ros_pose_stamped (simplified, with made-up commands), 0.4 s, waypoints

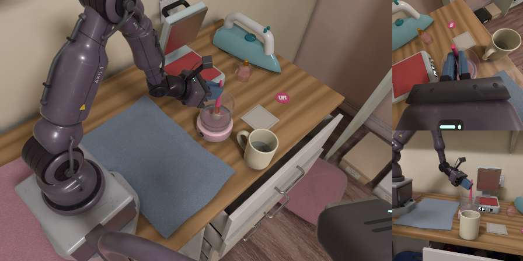R 434 -33 185, 81 -39 -45, -42 -91 2, 8. Camera -37 -370 792, 45 38 -81, 68 -73 3
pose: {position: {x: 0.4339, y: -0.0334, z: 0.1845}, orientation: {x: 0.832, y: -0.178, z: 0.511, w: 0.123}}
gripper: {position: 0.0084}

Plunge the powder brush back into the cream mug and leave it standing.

pose: {position: {x: 0.4382, y: -0.0469, z: 0.2731}, orientation: {x: 0.815, y: -0.230, z: 0.509, w: 0.153}}
gripper: {position: 0.0000}
